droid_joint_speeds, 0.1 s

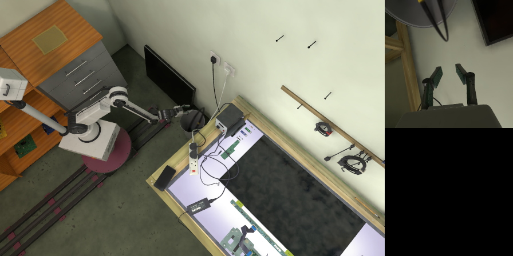R joints 62 60 160 27 38 -23, 471 -697 502, 61 -57 -55, 74 66 13, 36. Torso joints 26. Base. Camera -337 -1077 2347, 33 16 -93, 27 -96 -6

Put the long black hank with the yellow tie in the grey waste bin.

done
